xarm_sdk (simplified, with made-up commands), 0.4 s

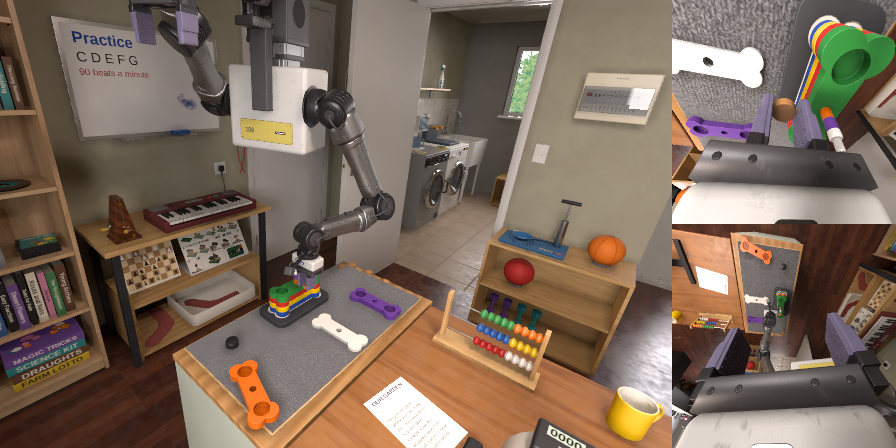R 569 100 818, 0 0 -100, 0 -100 0, 94. L 252 252 143, 0 0 -100, -29 -96 0, 27. Base. Camera 1116 670 763, -86 -33 -39, -38 92 6
right.set_servo_cartesian([568.8, 99.9, 817.6, -180.0, 0.0, 0.0])
right.set_gripper_position(850)
left.set_servo_cartesian([252.0, 252.0, 143.0, 179.8, 0.0, -16.9])
left.set_gripper_position(246)
base.move(0.0, 0.0, 0.0)

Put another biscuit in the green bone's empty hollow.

right.set_servo_cartesian([568.8, 99.8, 817.6, -180.0, 0.0, 0.0])
left.set_servo_cartesian([278.9, 184.9, 141.3, 180.2, -0.2, -3.8])
left.set_gripper_position(244)
base.move(0.1, 0.0, 0.0)
